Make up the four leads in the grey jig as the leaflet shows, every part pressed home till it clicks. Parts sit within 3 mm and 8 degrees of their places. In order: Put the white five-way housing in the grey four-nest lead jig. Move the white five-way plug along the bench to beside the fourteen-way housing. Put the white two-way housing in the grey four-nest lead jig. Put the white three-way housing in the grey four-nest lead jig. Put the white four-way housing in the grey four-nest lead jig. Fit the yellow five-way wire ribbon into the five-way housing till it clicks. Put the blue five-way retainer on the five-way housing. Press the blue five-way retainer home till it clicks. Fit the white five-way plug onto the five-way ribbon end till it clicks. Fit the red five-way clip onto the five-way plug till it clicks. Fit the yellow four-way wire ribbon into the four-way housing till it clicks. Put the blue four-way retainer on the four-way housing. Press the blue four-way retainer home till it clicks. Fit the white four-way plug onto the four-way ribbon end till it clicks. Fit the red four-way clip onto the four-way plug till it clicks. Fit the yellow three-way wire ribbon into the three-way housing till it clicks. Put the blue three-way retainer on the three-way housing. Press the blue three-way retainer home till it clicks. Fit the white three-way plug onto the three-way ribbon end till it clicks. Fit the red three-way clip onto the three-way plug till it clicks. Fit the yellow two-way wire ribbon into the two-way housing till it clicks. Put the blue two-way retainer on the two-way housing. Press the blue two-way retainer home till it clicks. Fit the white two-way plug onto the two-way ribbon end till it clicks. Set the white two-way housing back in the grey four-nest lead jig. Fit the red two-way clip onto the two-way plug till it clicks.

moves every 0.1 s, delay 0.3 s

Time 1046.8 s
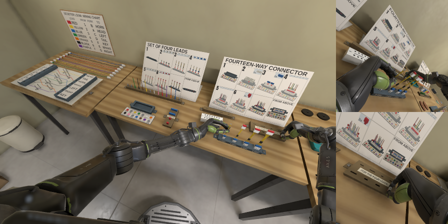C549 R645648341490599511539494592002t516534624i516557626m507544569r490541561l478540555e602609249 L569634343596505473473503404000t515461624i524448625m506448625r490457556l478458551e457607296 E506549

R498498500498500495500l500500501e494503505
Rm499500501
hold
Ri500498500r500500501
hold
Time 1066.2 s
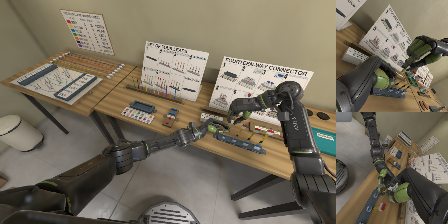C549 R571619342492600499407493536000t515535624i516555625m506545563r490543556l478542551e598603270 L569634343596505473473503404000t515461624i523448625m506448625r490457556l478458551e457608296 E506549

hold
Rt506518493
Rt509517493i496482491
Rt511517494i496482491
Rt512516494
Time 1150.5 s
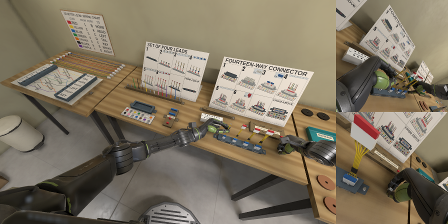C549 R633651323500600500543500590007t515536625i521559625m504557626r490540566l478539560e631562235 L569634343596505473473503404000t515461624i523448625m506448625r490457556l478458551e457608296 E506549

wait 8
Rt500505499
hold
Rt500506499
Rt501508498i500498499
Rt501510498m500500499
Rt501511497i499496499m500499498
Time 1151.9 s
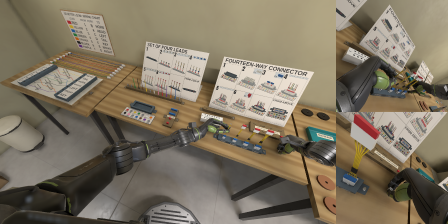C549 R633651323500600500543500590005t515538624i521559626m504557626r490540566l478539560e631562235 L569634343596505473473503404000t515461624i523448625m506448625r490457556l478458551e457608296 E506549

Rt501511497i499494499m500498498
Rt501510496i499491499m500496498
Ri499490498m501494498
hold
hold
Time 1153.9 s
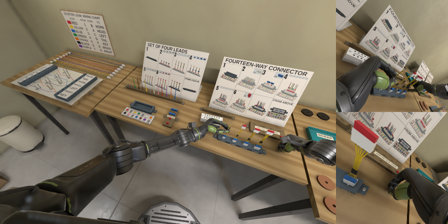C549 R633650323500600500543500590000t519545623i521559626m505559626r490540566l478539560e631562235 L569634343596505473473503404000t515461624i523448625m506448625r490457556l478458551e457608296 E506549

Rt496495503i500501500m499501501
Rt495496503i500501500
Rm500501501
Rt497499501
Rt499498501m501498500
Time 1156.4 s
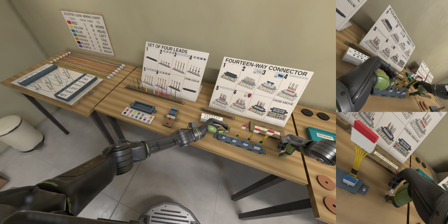C549 R633650323500600500543500590026t515521624i521562625m504562625r490540566l478539560e631562235 L569634343596505473473503404000t515461624i523448625m506448625r490457556l478458551e457608296 E506549

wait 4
R501499499500505500500
R502500498500511500500e500499504
R503500498500514500500
R503499499500515500500
R503500498500513500500
R502500498500509499500
R500500499500505499500
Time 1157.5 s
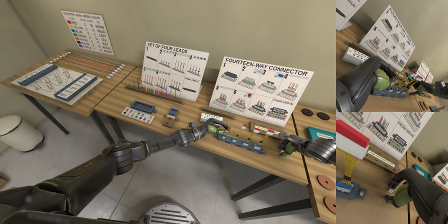C549 R635650323500600500557500582026t515521624i521562625m504562625r490540566l478539560e631561236 L569634343596505473473503404000t515461624i523448625m506448625r490457556l478458551e457608296 E506549

R499499499
hold
hold
Rt500507500i500494500m500493500
hold
Ri500496500m500494500
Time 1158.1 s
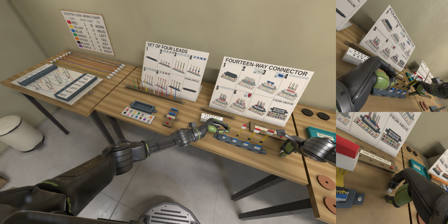C549 R636651323500600500567500575026t515521624i521562625m504562625r490540566l478539560e631563238 L569634343596505473473503404000t515461624i523448625m506448625r490457556l478458551e457608296 E506549

hold
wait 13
R498499499500499500500
hold
R498498499500499500500
R498498499
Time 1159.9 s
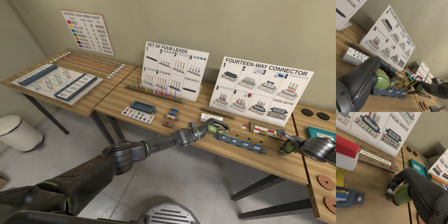C549 R636651323500600500567500575013t515528624i521557625m504555625r490540566l478539560e631563238 L569634343596505473473503404000t515461624i523448625m506448625r490457556l478458551e457608296 E506549

R498498499500499500500
hold
hold
hold
R499499499t500507500
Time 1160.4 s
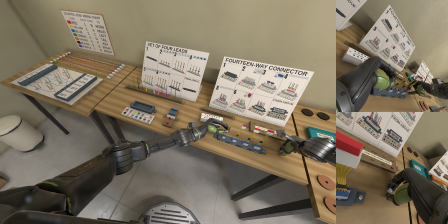C549 R635651322500600500565500576013t515528624i521557625m504555625r490540566l478539560e631563238 L569634343596505473473503404000t515461624i523448625m506448625r490457556l478458551e457608296 E506549

Rt500508500
hold
hold
hold
Rt499501500
hold
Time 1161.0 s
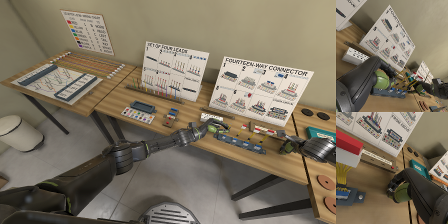C549 R635651322500600500565500576006t515535625i521557625m504555625r490540566l478539560e631563238 L569634343596505473473503404000t515461624i523448625m506448625r490457556l478458551e457608296 E506549

Rt498502499
hold
Rm500499499
Rt500502499m500498499
Rt501501500m500497499
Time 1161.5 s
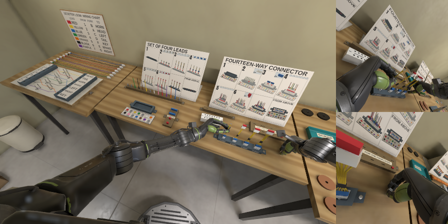C549 R635651322500600500565500576006t514535624i521557625m504555626r490540566l478539560e631563238 L569634343596505473473503404000t515461624i523448625m506448625r490457556l478458551e457608296 E506549

Rt502504500
Rt503507500
Rt502509500m501498499
Rt501509499i499498500
Rt499508498i499497499m501499499
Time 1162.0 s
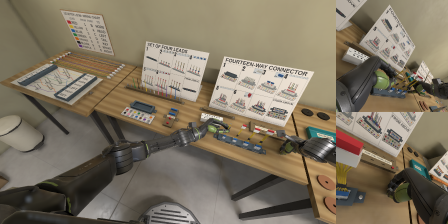C549 R635651322500600500565500576004t516537625i521558625m504554625r490540566l478539560e631563238 L569634343596505473473503404000t515461624i523448625m506448625r490457556l478458551e457608296 E506549

Rt497507497i499494499
hold
hold
hold
hold
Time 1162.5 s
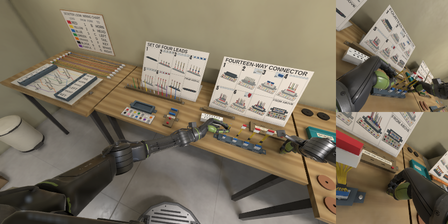C549 R635651322500600500565500576002t516540625i521558626m505555625r490540566l478539560e631563238 L569634343596505473473503404000t515461624i523448625m506448625r490457556l478458551e457608296 E506549

Rt501487500i501502500m499498500
Rt504489499i502505500m498497499
Rt505489499i502506500m498496499
Rt500490500i500500499m500499500
Rt497495500i499497499m501501500
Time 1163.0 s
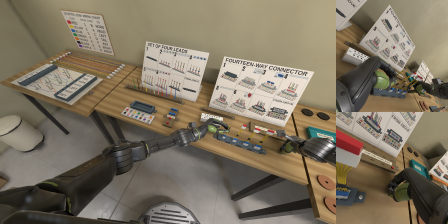C549 R635651322500600500565500576006t516534625i521557626m504554625r490540566l478539560e631563238 L569634343596505473473503404000t515461624i523448625m506448625r490457556l478458551e457608296 E506549

Rt496499501i499496500
Rt498502500
Rt499502500
Rm500501501
hold
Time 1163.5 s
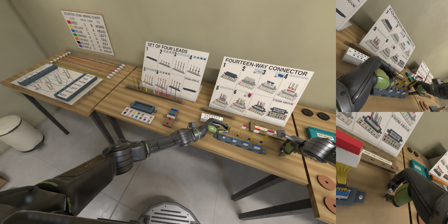C549 R635651322500600500565500576016t516525625i521558626m504554625r490540566l478539560e631563238 L569634343596505473473503404000t515461624i523448625m506448625r490457556l478458551e457608296 E506549

hold
R499494500
R500490501
R500485500
R499482499
R499481499
R499483500
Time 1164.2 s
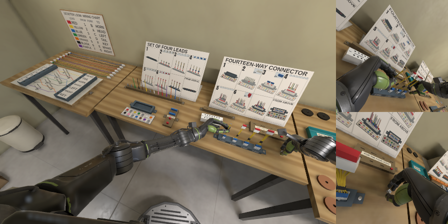C549 R636648323500600500565500576015t515526624i521557626m504555626r490540566l478539560e631562237 L569634343596505473473503404000t515461624i523448625m506448625r490457556l478458551e457608296 E506549

R499490499
hold
hold
hold
Rt500499500i500502500m500499499
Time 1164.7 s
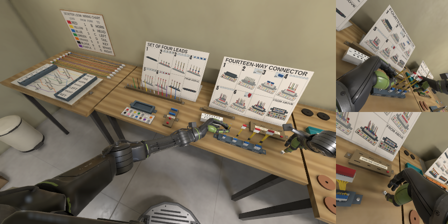C549 R636641323500600500565500576015t515526624i521557626m504555626r490540566l478539560e631559235 L569634343596505473473503404000t515461624i523448625m506448625r490457556l478458551e457608296 E506549

Rt499491502i499514503m501493492
Rt499478502i497531502m502485475
Rt500468499i496541498m502488459
Rt501473497i495533495m501496463
Rt501482497
Rm500502493
Rm500502497
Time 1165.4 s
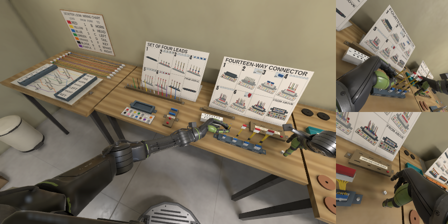C549 R636641323500600500565500576052t515500626i518594627m506539590r490540566l478539560e631559235 L569634343596505473473503404000t515461624i523448625m506448625r490457556l478458551e457608296 E506549

Rm500502497
hold
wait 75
R499498499501494500500t500509502i500492502
R499499499501488500500t500517502i500483502
R500500498501485500500i500484501
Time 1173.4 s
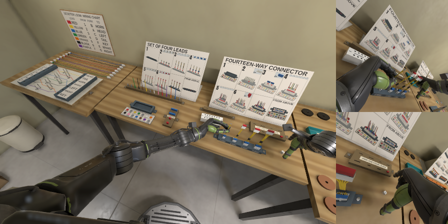C549 R636641323500600500565500576072t515487623i515606624m506543575r490540566l478539560e631559235 L569634343596505473473503404000t515461624i523448625m506448625r490457556l478458551e457608296 E506549

R499500498501483500500t500511500i500489500
R499500498502481500500t500509499i500490499
R499500498502481500500t500510500i500488500
R499500498501481500500t500511500i500488500
R499500498501481500500t500511500i500488500
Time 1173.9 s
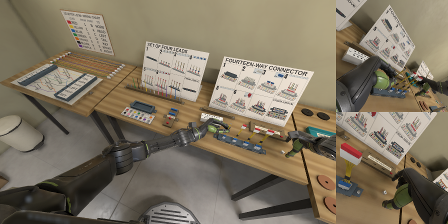C549 R636642323500600502540498592042t516507625i515585625m506543575r490540566l478539560e632557231 L569634343596505473473503404000t515461624i523448625m506448625r490457556l478458551e457608296 E506549

R499499499501482500500t500509500i500488500
R499499498501482500500t500509500i500495500
R498500498502482500500t500509500i500495500
R498500498502482500500t500503499i500495499m500500499
R498500499501481500500t499504500i499497500
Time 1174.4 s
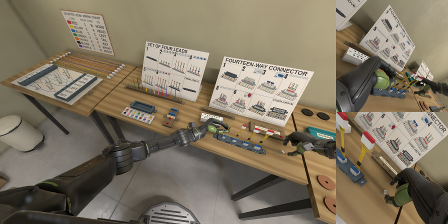C549 R636642322499600504510496599019t515521625i515568626m506543575r490540566l478539560e632556230 L569634343596505473473503404000t515461624i523448625m506448625r490457556l478458551e457608296 E506549

R498500499501481500500t500506499i500494499
R497501499502482500500t500501500i500501500m500500501
R497502499502485500500t500501500m500500501
R498503499501490500500t500499500
R499504499500495500500
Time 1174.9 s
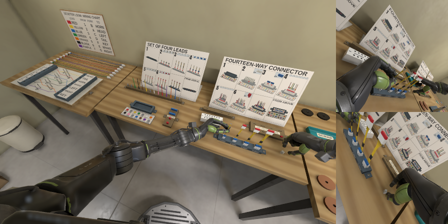C549 R636644322498600506477494597007t515530624i515562625m506543574r490540566l478539560e631558232 L569634343596505473473503404000t515461624i523448625m506448625r490457556l478458551e456608296 E506549

R499505499500498500500
R499505499
R498503499
hold
hold
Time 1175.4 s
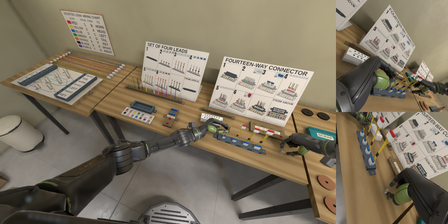C549 R636647322497600506464493593009t515530624i516564625m506543575r490540566l478539560e631562235 L569634343596505473473503404000t515461624i523448625m506448625r490457556l478458551e456608296 E506549

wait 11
R500502499501500499500
R500505498501500498500
R499506498
R499506499500501499500
hold
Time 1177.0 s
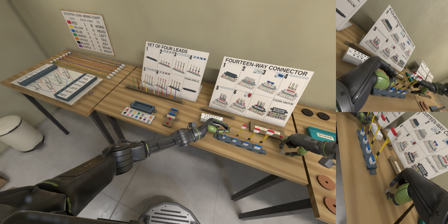C549 R636648322497600507464493593009t515530624i516564625m506543575r490540566l478539560e631562235 L569634343596505473473503404000t515461624i523448625m506448625r490457556l478458551e456608296 E506549

R499500499
hold
hold
hold
hold
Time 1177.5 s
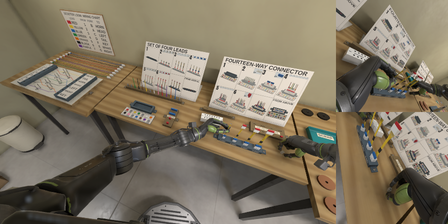C549 R636651321499600507465493593009t515530624i516564625m506543575r490540566l478539560e631563235 L569634343596505473473503404000t515461624i523448625m506448625r490457556l478458551e456608296 E506549

hold
R499498499501499500500
R499499499
R499499499500500501500
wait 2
Rt500504500i500497500
hold
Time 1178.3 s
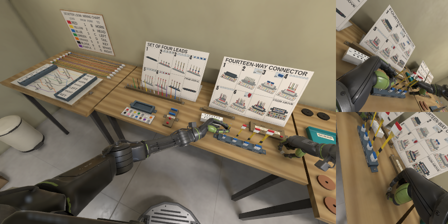C549 R636651321498600508465492593009t515530624i516564625m506543575r490540566l478539560e631563235 L569634343596505473473503404000t515461624i523448625m506448625r490457556l478458551e456608296 E506549

Ri500497500
Rt500503500i500496500
Rt500503500
Ri500496500
Ri500499500
Rt500503499i501496499m500500499
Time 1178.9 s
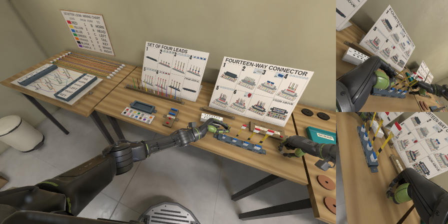C549 R636651321498600508465492593003t515534624i516561625m506543575r490540566l478539560e631563235 L569634343596505473473503404000t515461624i523448625m506448625r490457556l478458551e457608296 E506549

Rt500505498i501495498m500500497r500500497l501500498
Rt500506498i501494498
Rm500500497r500500497l501500497
Rm500500497r500500497
Rt501505499m500500497l500500498
Rm500500497r500501498l500501498
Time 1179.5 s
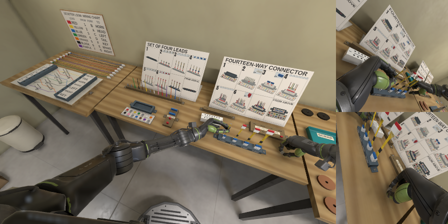C549 R636651321498600508465492593000t515535624i516558625m506543572r490540564l479539558e631563235 L569634343596505473473503404000t515461624i523448625m506448625r490457556l478458551e457608296 E506549

hold
Rm500500497r500501498l500501499
hold
hold
hold
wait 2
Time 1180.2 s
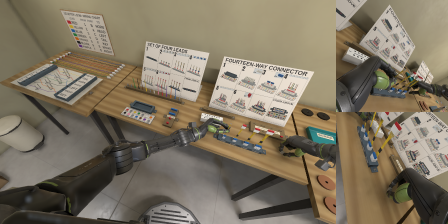C549 R636651321498600508465492593000t515535624i516558625m506544566r490541559l479540554e631563235 L569634343596505473473503404000t515461624i523448625m506448625r490457556l478458551e456608296 E506549

hold
R499488499t501507498l500501499
R499479499i501494498m500501499r500501499
R499476500500504499500l500501499
R499479502500508500500r500501499l500500499
R503486508500512500500m500500499
R506493513500516500500t502507498
